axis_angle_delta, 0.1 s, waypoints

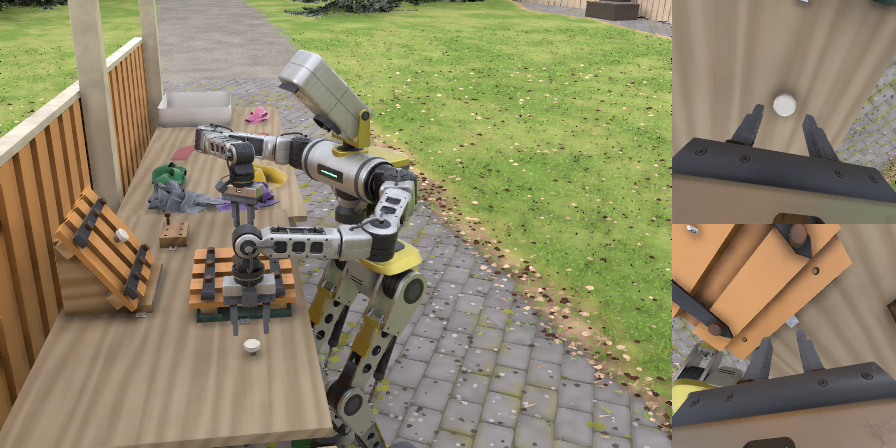R 317 -138 120, 2 0 -100, 52 -86 1, 34. L 551 299 68, 0 0 -100, -88 48 0, 55. Base. Camera 1168 1409 818, -56 -74 -37, -80 61 1

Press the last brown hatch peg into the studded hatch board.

right position: 3.3 -11.2 0.6; rotation: 0.76 -0.58 -0.29 0.3
left position: 0.0 0.0 0.1; rotation: 0.41 0.28 -0.87 0.5
base: 0.0 0.0 0.0
